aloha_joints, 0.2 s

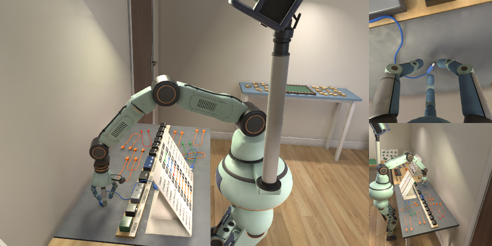R joints -14 60 74 -2 42 -35, 583 149 43, 0 0 -100, 64 76 0, 34, tips 0 -25 147, 21 12 147, -22 13 147. Torso joints 313. Base. Camera 191 1072 843, 6 -91 -41, -100 -8 4
[-0.244, 1.045, 1.287, -0.033, 0.730, -0.603, 0.24, 0.000, -0.025, 0.147, 0.021, 0.012, 0.147, -0.022, 0.013, 0.147, 0.313, 0.000, 0.000, 0.000]

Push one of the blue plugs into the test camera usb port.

[-0.242, 1.060, 1.259, -0.033, 0.743, -0.603, 0.24, 0.000, -0.025, 0.146, 0.022, 0.012, 0.146, -0.023, 0.013, 0.146, 0.313, 0.000, 0.000, 0.000]
